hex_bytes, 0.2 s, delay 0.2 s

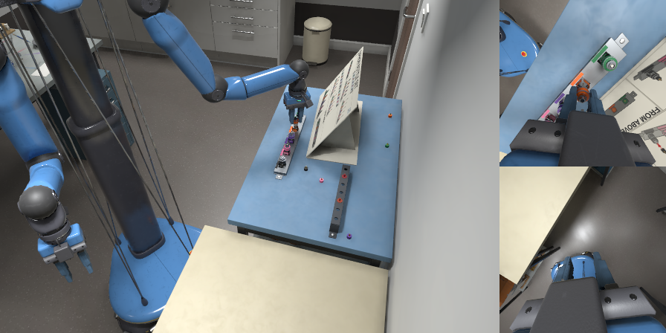R -469 838 480, 12 97 -22, -88 0 -47, 40. L 146 944 1202, -1 100 0, 98 1 21, 24. Base. Camera 1067, -3 71 71, 100 4 0

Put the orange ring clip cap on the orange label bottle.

80080080080080080092C80180182A800800800FFA800800800
